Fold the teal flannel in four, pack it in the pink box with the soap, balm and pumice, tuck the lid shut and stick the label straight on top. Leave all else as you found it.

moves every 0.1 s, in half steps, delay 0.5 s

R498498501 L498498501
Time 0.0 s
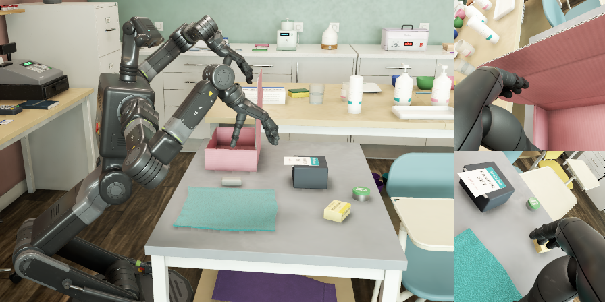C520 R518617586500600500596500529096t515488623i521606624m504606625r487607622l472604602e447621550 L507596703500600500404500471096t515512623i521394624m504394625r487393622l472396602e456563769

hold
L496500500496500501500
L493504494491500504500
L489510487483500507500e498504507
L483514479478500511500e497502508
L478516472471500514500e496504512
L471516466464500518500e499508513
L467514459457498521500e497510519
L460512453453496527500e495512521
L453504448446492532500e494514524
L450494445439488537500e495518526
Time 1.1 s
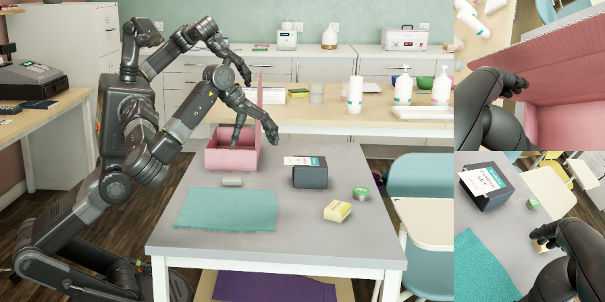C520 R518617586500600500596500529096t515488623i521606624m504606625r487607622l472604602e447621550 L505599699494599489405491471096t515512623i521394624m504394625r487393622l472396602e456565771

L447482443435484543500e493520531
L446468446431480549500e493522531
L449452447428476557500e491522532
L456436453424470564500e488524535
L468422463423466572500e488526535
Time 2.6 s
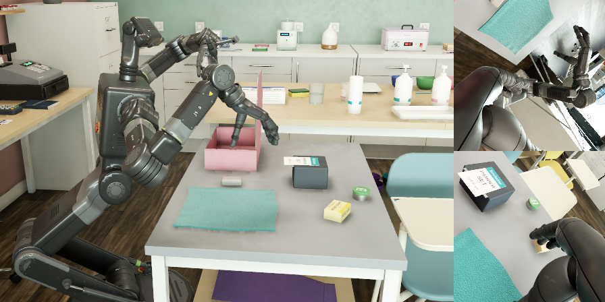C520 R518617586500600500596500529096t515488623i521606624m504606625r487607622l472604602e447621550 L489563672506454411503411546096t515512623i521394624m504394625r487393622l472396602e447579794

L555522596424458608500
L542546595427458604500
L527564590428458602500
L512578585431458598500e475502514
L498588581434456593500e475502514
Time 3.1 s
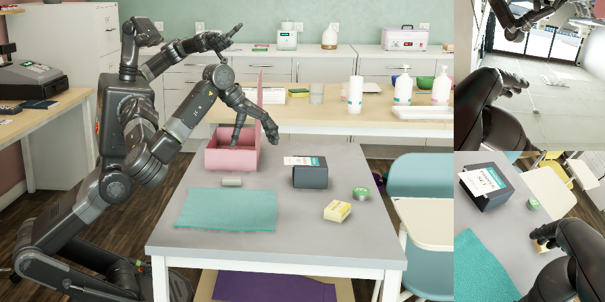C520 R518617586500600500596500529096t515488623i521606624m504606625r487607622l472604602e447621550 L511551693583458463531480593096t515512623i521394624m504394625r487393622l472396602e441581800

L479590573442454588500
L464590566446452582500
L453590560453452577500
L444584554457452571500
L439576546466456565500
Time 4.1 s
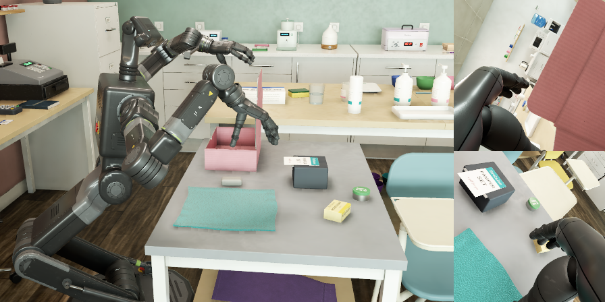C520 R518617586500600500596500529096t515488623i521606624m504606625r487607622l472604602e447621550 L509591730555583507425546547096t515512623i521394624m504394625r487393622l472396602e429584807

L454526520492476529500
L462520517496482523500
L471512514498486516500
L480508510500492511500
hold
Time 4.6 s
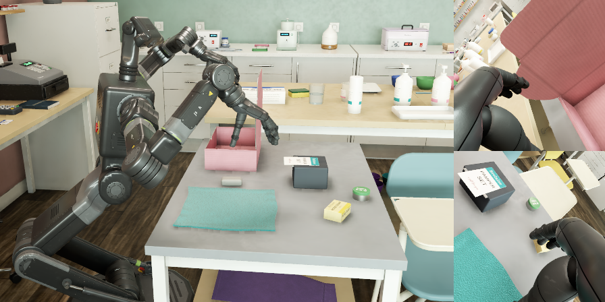C520 R518617586500600500596500529096t515488623i521606624m504606625r487607622l472604602e447621550 L492605738516599502402515514096t515512623i521394624m504394625r487393622l472396602e426585809

hold
hold
hold
hold
L497498503
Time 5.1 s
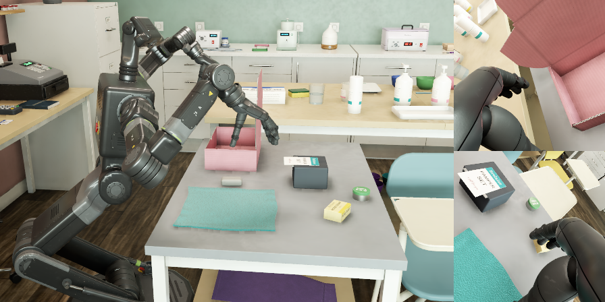C520 R518617586500600500596500529096t515488623i521606624m504606625r487607622l472604602e447621550 L485609741501600500400501502096t515512623i521394624m504394625r487393622l472396602e425584809

hold
hold
L499498503
hold
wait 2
R499498503
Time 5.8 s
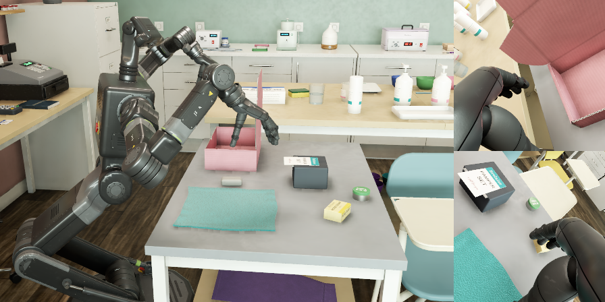C520 R518617586500600500596500529096t515488623i521606624m504606625r487607622l472604602e447621550 L484609741500600501400500502096t515512623i521394624m504394625r487393622l472396602e425584809

R500500504
R500500506
R503502507502498499500
R504502511e508506503
R506504515504496500500e512510504
R507504517504496500500e512508504
R509508518504494500500e510510504
R511506522504494500500e512506504
R510508526504494500500e515506505
R511512528504494500500e517508506
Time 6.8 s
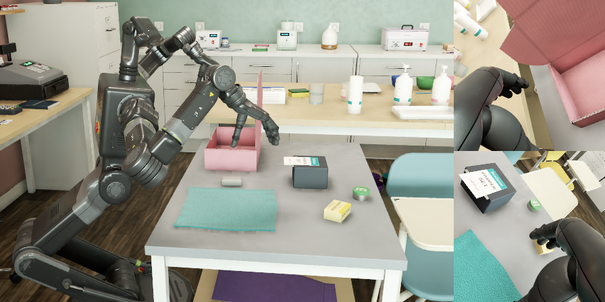C520 R519618588500600501595500530096t515488623i521606624m504606625r487607622l472604602e448622550 L484609741500600501400500502096t515512623i521394624m504394625r487393622l472396602e424584809

R514506531504494500500e517508506
R515508533504492500500e520506507
R514508535504492500500e520506507
R513508538504490500500e523508508
R514506540506490500500e523506510
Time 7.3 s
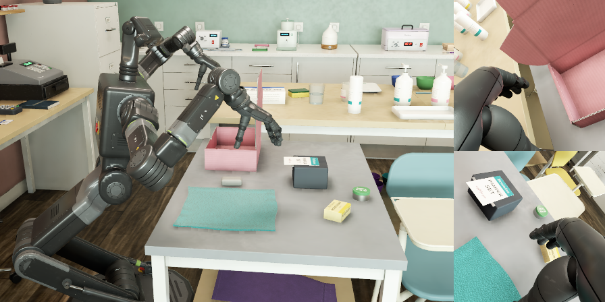C520 R521620592499600505594499535096t515488623i521606624m504606625r487607622l472604602e451624551 L484610741500600501400500502096t515512623i521394624m504394625r487393622l472396602e425584809

R514506542506490500500e526504511
R513504544504490499500e523502508
R514504546502490499500e524500507
R512502547502490499500e528498510
R512500547502488499500e528498510
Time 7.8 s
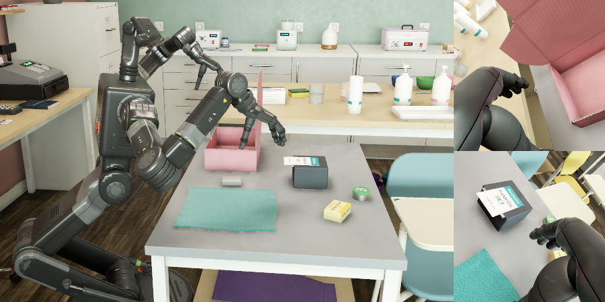C520 R525622601498600509591498541096t515488623i521606624m504606625r487607622l472604602e456625553 L484609741500600501400500502096t515512623i521394624m504394625r487393622l472396602e425584809

R511500545502488499500e526496511
R511500543502490499500e523492510
R509500544501490497500e523490510
R507500545499490498500e526490511
R506498543499490498500e523486510
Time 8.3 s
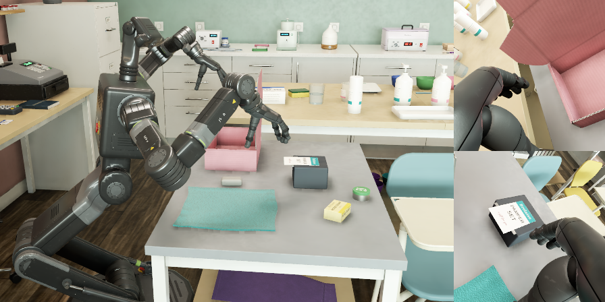C520 R529624611497599511587497549096t515488623i521606624m504606625r487607622l472604602e463624555 L484609741500600501400500502096t515512623i521394624m504394625r487393622l472396602e425584809

R507496540499492498500e521480509
R506498536497492499500e515478505
R504498533497494499500e516476507
R503496529497494499500e513476506
R504498526497494497500e513480506
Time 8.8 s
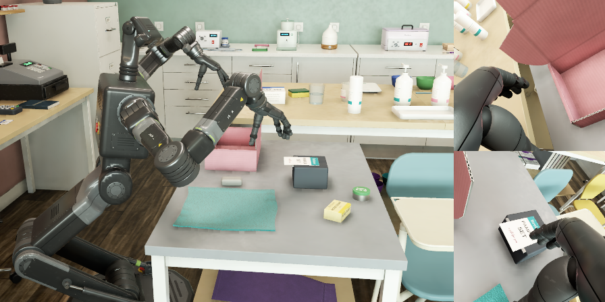C520 R532624621497599511583496556096t515488623i521606624m504606625r487607622l472604602e469622558 L484610741500600501400500502096t515512623i521394624m504394625r487393622l472396602e425584809

R503498523495496498500e510476504
R504498520495496498500e507478502
R502496516e505476502
R501498514497498499500e505480502
R501498513497498499500e503478501
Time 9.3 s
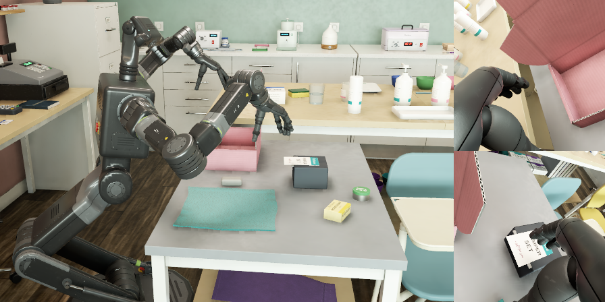C520 R533624629497600508579497561096t515488623i521606624m504606625r487607622l472604602e472617559 L484610741500600501400500502096t515512623i521394624m504394625r487393622l472396602e425584809

R501500508495498498500e503480503
R500498506e500480500
R500498504497500499500e501480502
R501498504497500499500e500484500
R501498502497500499500e501484502
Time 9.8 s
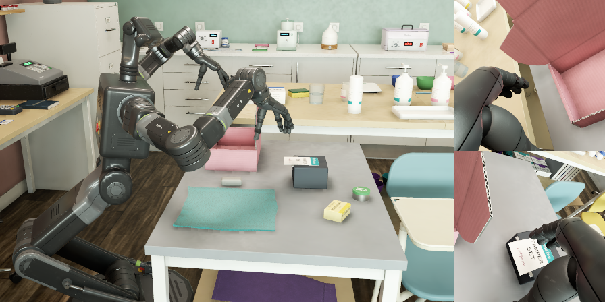C520 R535624633498600505577498563096t515488623i521606624m504606625r487607622l472604602e474611560 L484609741500600501400500502096t515512623i521394624m504394625r487393622l472396602e425584809

R501498502497500499500e500488500
R498498501497502499500e497490497
R500498500e500492500
Re497492497
hold
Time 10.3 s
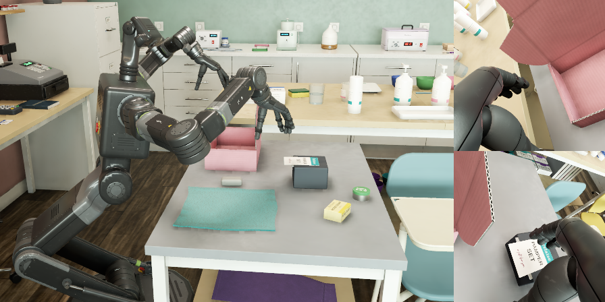C520 R536625634499600502577499564096t515488623i521606624m504606625r487607622l472604602e474607560 L484609741500600501400500502096t515512623i521394624m504394625r487393622l472396602e425584809

hold
hold
hold
hold
hold
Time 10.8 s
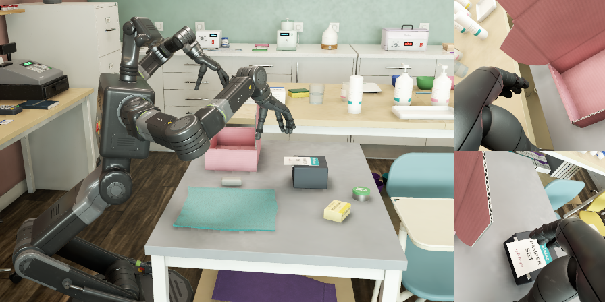C520 R536625634500600500577500563096t515488623i521606624m504606625r487607622l472604602e474605560 L484609741500600501400500502096t515512623i521394624m504394625r487393622l472396602e425584809

hold
R496496501
hold
hold
R496496501
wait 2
B495496493
B486488480
R496496495499500498500 B475479464
B464472450
B455466439
L496496495500498500500 B450462432
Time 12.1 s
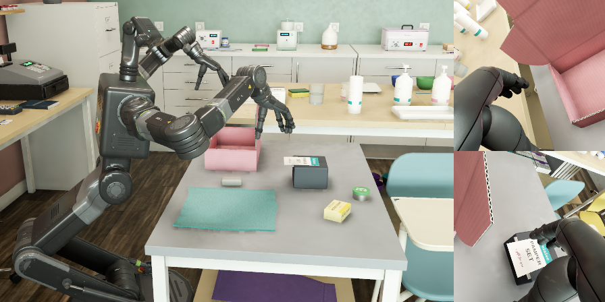C520 R536624634500600500577500563096t515488623i521606624m504606625r487607622l472604602e473605559 L484610741500600501400500502096t515512623i521394624m504394625r487393622l472396602e425584808

L496498501 B448461429
B449462429
B453465434
R500498506 B460469444
B468475455
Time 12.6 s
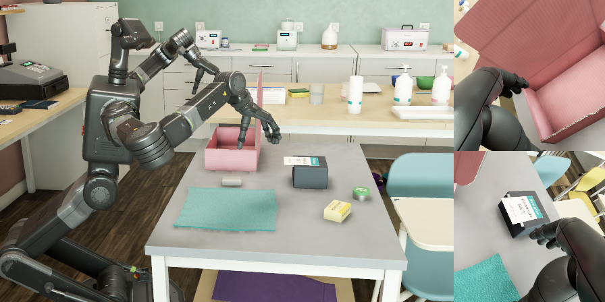C520 R514624596500600500587500550096t515488623i521606624m504606625r487607622l472604602e435605529 L481609710500600501402500518096t515512623i521394624m504394625r487393622l472396602e433584783

B479483469
B490492485
hold
hold
hold
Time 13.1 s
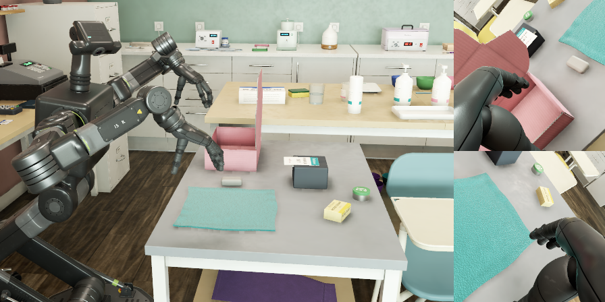C520 R472624548500600500596500529096t515488623i521606624m504606625r487607622l472604602e384605503 L466609667500600500408500539096t515512623i521394624m504394625r487393622l472396602e437584751

hold
hold
hold
hold
L501500502
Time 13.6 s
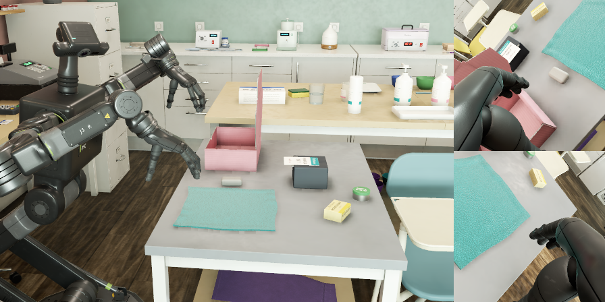C520 R465624542500600500597500525096t515488623i521606624m504606625r487607622l472604602e378605501 L464610661500600500410500543096t515512623i521394624m504394625r487393622l472396602e437585748

hold
hold
R500536528t500501501i500499501m500498500r500498500l500499501 L503526475t500499500i500501500m500502500r500502500l500501501
R504574554t500507501i500493501m500493500r500493500l500495503 L510556449t500493501i500507501m500507500r500507500l500505503
R507604572t500512501i500488501m500488500r500488500l500492504 L514578432t500488501i500512501m500512500r500512500l500508504
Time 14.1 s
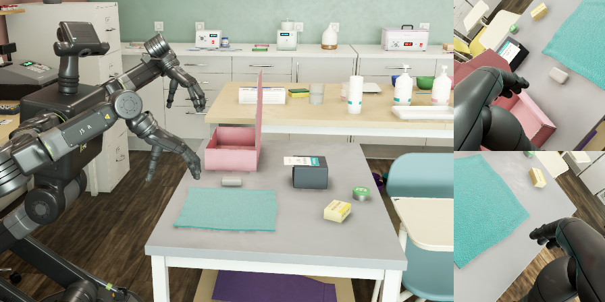C520 R465624541500600500597500525096t515488623i521606624m504606625r487607622l472604602e378605501 L463609661500600500410500543096t515512623i521394624m504394625r487393622l472396602e438584747

R510602574t500515501i500486500m500488500r500488500l501492504 L516578431t500485501i500514501m500512500r500512500l501508504
R508602574t500513500i500488500m500488500r500488500l501492503 L515576429t500487500i500512500m500512500r500512500l501508503
R506594569t500512500i500488500m500488500r500488500l500492503 L513576430t500488500i500511500m500512500r500512500l500508503
R503562546500498500500t500513500i500487500m500488500r500488500l500491502 L513576430t500487500i500511500m500512500r500512500l500509502e544518433
R500526522t500511500i500489500m500488500r500488500l500488501e512500502 L514576432t500489500i500511500m500512500r500512500l500512501
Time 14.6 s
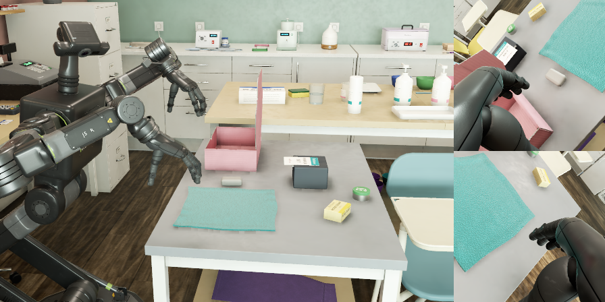C520 R466634548500600500597500525093t515493624i521600625m504601625r488601622l472601604e379607501 L465616654500600500410500543093t515507624i521400625m504399625r488398622l472399604e444586741

R500500504t500504500i500499500m500499500r500494500 L514574432t500496500i500501500m500501500r500505500l500508500
Rt501513498i500495499m500497499r500496500l500493500 L513574430t501487498i500506499m500503499r500504500l500507500
Rt500501500i500498500m500496500l500499500 L513578430t500499500i500503500m500504500l500501500
Rt500505500i500495500m500496500l500498500 L515572436t500495499i500506499m500504499r500502500l500502500
Rt501514497i500491499m500494499 L509548458t501486497i500510498m500507499
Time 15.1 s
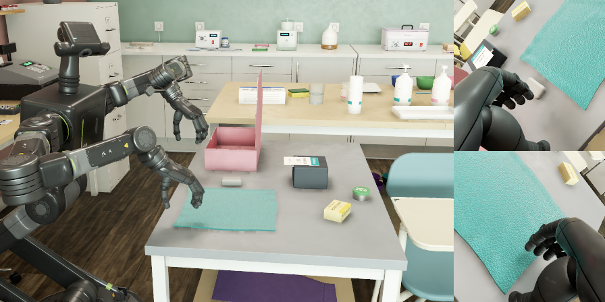C520 R468655562499600500597501526050t515514624i521578625m504581625r488581622l473586609e387611502 L469635637499600501410499543051t515486625i521420626m504419625r488419622l473414609e455590725

Rt500498500i500501500m500499500 Lt499503500i500499500m500501500
Lm500499501
Lt499510502
hold
hold
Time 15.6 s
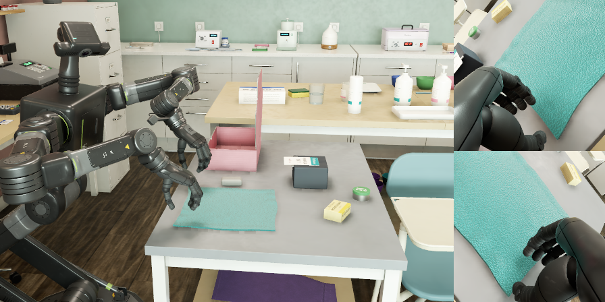C520 R468655562500600500597500526037t515522624i521573625m504575625r488575622l473578609e387610502 L472652622499600501410499543037t516478624i521427625m504425625r488425622l473422609e462597711

hold
R500498500
hold
hold
hold
R497524503 L500522500
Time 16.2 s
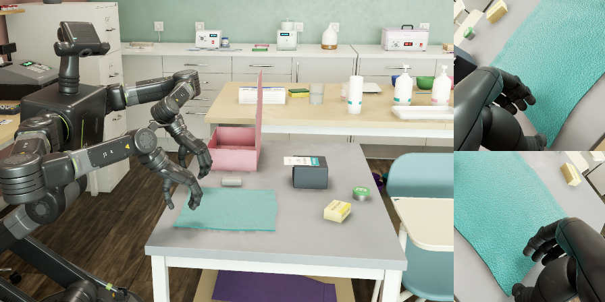C520 R468655562500600500597500526039t515520624i521574625m504574625r488575622l472577609e387610502 L472655620500600500410500543040t515481625i521426625m504426625r488425622l472423609e462599709

R497546503 L500546500
R495556504 L500556500
R497542503 L500544500
R497530503 L500530500
R497522503 L498524501
R498512501
hold
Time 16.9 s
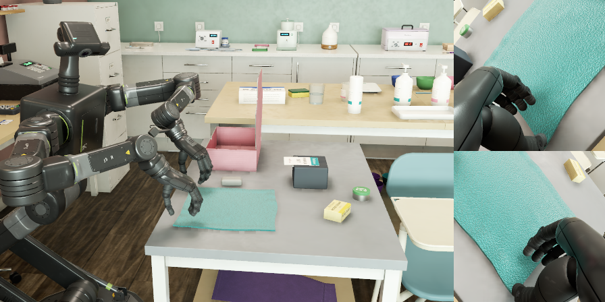C520 R468662562500600500597500526039t515520624i521574625m504574625r488575622l472577609e386612502 L473661619500600500410500543040t515481625i521426625m504426625r488425622l472423609e463604708

hold
Rt500502500i500498500m500498500r500497500l500498500 L499504503t500496500i500502501m500502501r500503500l500502500
Rt500504500i500496500m500496500r500495500l500496500 Lt500494500i500504501m500504501r500505500l500505500
Rr500495500l500496500 Lt500494500i500505500m500505500r500505500
Rt500504500i500496500m500496500r500495500l500496500 Lt500495500i500507500m500506500r500505500l500505500
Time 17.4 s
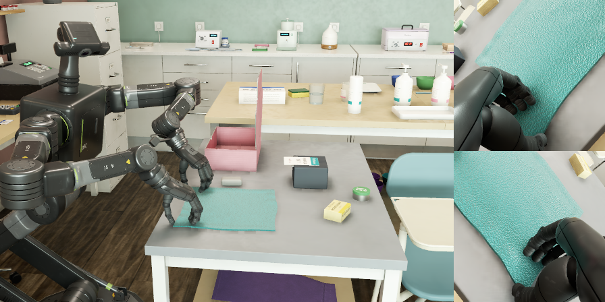C520 R468666562501600500597499526039t515520624i521574625m504574625r488575622l472577609e386613502 L473666619500600500410500543040t515481625i521426625m504426625r488425622l472423609e463607708

R496504501t500503500i500496500m500496500r500495500l500495500 Lt500495500i500507500m500506500r500505500l500505500
Rt500503500r500495500l500495500 Lt500495500i500506500m500505500r500505500l500505500
Rt500503500i500496500m500496500r500495500l500495500 Lt500495500i500507500m500506500r500505500l500505500
Rt500503500i500496500r500495500l500495500 Lt500496500i500507500m500506500r500505500l500505500
Rt500504500i500496500m500496500r500495500l500494500 Lt500495500i500508500m500506500r500505500l500505500
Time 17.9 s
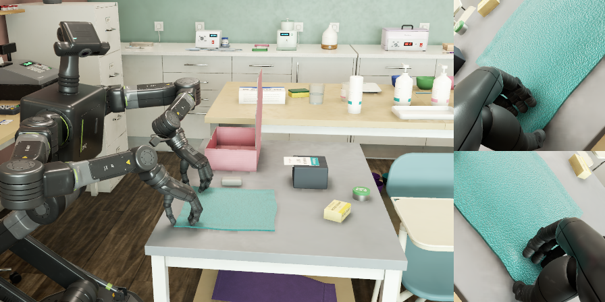C520 R468666562501600500597499526031t515524624i521571625m504570625r488569622l472572609e386614502 L473666619501600500410501543029t515474625i521431626m504431625r488431622l472428609e463607708

Ri500496500r500494500l500494500 L495506504t500495500i500508499m500506500r500505500l500506500
Rt499504500i500496500m500496500r500494500l500494500 Lt500495500i500509499m500506500r500505500l500506500
Rt499504500i500495500r500494500l500494500 Lt500495500i500509499m500506500r500505500l500506500
Rt500504500i500495500m500496500r500494500l501494500 Lt500494500i500508499m500506500r500505500l501506500
Rt500504500i500495500m500496500r500494500l501494500 Lt500493499i500503499m500507499r500506500l501506500
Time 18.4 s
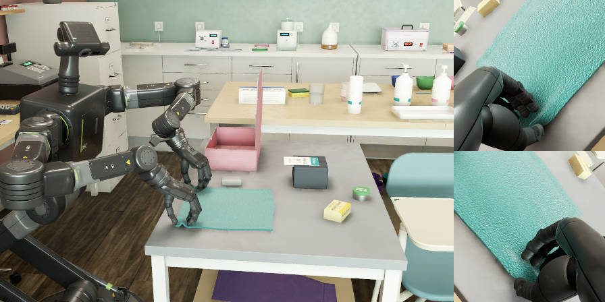C520 R468666562501600500597499526023t516528624i521566625m504566625r488561622l472564609e386614502 L473666619501600499410501543013t515467625i521439627m504439626r488439622l472436609e463607708

Rt500504500i500494500m500496501r500494500l500494500 Li499504499m500503499r500506500l500507500
Rt500505500i499493499m500496500r500495499l500495500 Lt501482494i499511496m500506497r500506500
Rt500505500i499499499m500495500 Lt503471488i498517493m500509495
Rt500506500m500494500 Lt504464483i497522491m500511495
Rt500507500
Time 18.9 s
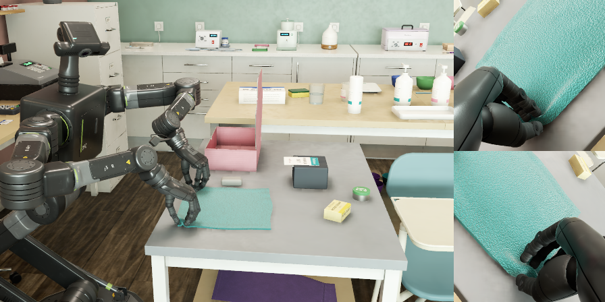C520 R468666563501600500597499526013t515534624i522562626m504561625r488552622l473554610e386614502 L473666619501600499410501543004t515464626i522447627m504445627r488447622l473446610e463607708

Rt500508499m500499499
Rt500509497i500497499m500497498r500505500l500504500 Lt504464483
Rt502520492i500491497m500493497l500505500 Li496522490
Rt503530486i499485495m500490496 Lt503464483
Rt504532484i499483494m500489496
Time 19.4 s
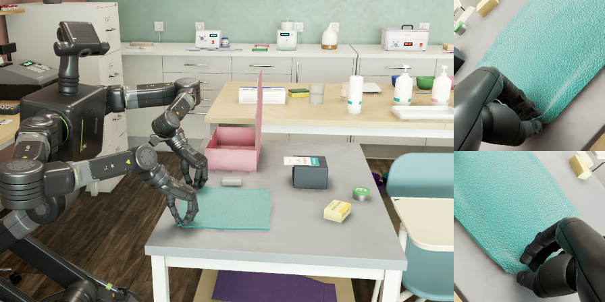C520 R468666563501600500597499526006t515538626i521561625m504556626r487547621l472549610e386614502 L473666619500600500410501543000t516463625i522447626m503449625r488453622l472451609e463607708

R502500499 L502500506e500492500
R518478497t504531484 L519478503e498480501
R539452495 L539452502e496468506
R558430494m501490495 L559432498e495464509
R567430495 L566430499e495466504
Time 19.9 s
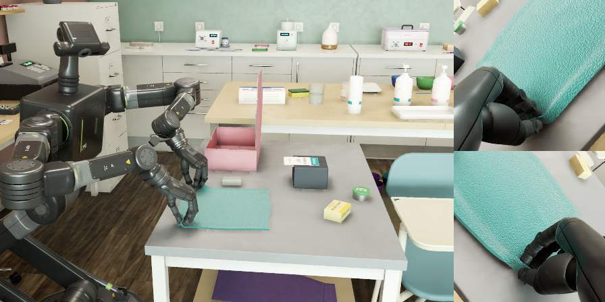C520 R468666563501600500597499526001t515542625i521560625m504556626r487552621l472554610e386614502 L473666619500600500410500543000t515462625i522447627m503449625r488453622l472451609e463607708

R573434495 L573434499e497472497
R581442494 L580440496e499480492
R588458493 L587458496e501490487
R593478491 L593480495e503500481
R594502493 L595504495
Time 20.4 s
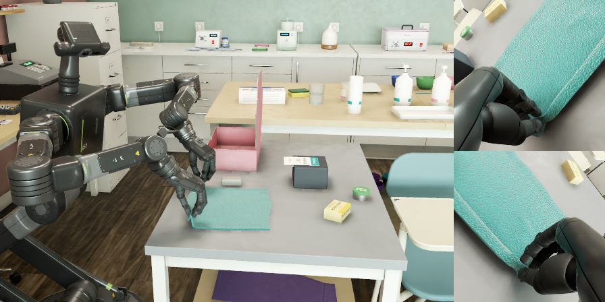C520 R477656561500600500597500526001t515542625i521560625m504556626r487552621l472554610e394611504 L483656618500600500410500543000t515462625i522446627m503449625r488453622l472451609e463600708

R591524492 L591526496
R585544492 L587544496
R583552493e557520542 L583552497
R579554492e554520543 L578556497
R575552494e553522548 L574552496
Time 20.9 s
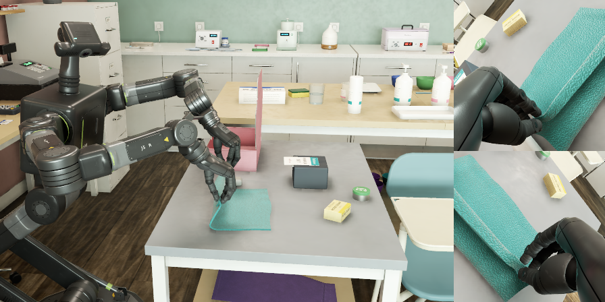C520 R499648559499600500597501526001t515542625i521560625m504556626r487552621l472554610e409608511 L504648616499600500410499543000t515462625i522446627m503449625r488453622l472451609e463598705

R566542493e549522547 L566544498
R553532494 L553534498
R531520496 L530522501
hold
Lm502508496
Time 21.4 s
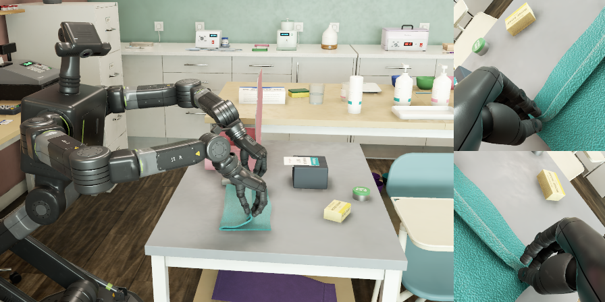C520 R519659557499600500597501526001t515542625i521560625m504556626r487552621l472554610e423613521 L524659615499600500410499543000t515462625i522446627m503449625r488453622l472451609e465607696

hold
hold
hold
R500498500t503527487i499487495m501492496r500502501l500502500 L501498504t503469486i498520492m500505497r500498500l500498500
R502494499t501508495i500498498m500503498r500509501l500507500 L503494503t501488494i499504497m499494499r499490501l498491501
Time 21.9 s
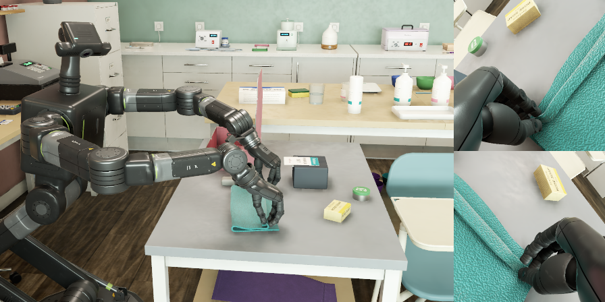C520 R526664557500600500597500526001t515542625i521560625m504556626r487552621l472554610e428615527 L531664614500600500410500543000t515462625i522446627m503449625r488453622l472451609e465610691

R504492499t500485500i500510500m500514500r500520501l499516500 L505492502t500511499i501486499m499484500r499481501l499479501
R504490500t500477501i500514501m500512500r500516500l500518500 L505490502t501519500i502481499m500480501r500479500l501476500
R510486503t499475501i500514501m500514501r500509499l500510500 L511486500t500523500i501481498m500483500r501487499l502484499
R514480503t500488500i500506500m500507500r500506499l501508499 L514480499t500512500i500491499m500492500r501492499l502493499
R518478502 L519474499t500503500i500498500r500494499l500497499
R518474502t500501500 L521468498
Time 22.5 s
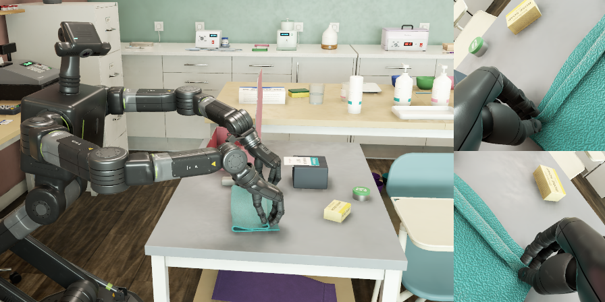C520 R527663556500600500597500526003t516542624i521561625m504559625r487558622l472559610e429615527 L532663614500600500410500543002t515461624i520444627m504444625r487447622l471445610e465610690

R520458501l500501500 L520450501l500499500
R519438499 L513434501e496468478
R512418502 L492424512499506498500e498460512
R503412503 L466432522500514496500
R499436503 L432464540501526491500
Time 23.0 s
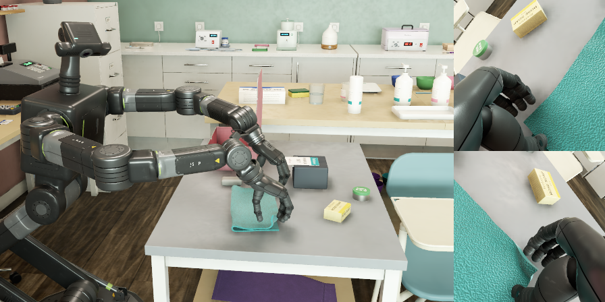C520 R530661556500600500597500526041t515518624i521575625m504574625r487574621l472576609e431614530 L535660614500600500410500543041t515482624i521425625m504425625r488427622l473424609e465610688

R497470503 L409500551502536488500
L394524559503542490500
L391528561503542490500e476516624
R498498501 L391526561503542490500e470516613
L390528559503542490500e463518607
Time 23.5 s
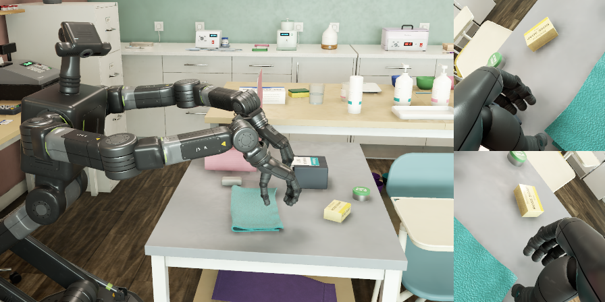C520 R534644556500600500597500526040t515519625i521575625m504574625r487575621l472577609e435606535 L534645616502600500412501548040t515481625i521426625m504425625r487425621l472423609e464601694

L390530559503542490500e458522601
L399528555503540490500e456516589
L431518538502528495500
L468508517
hold
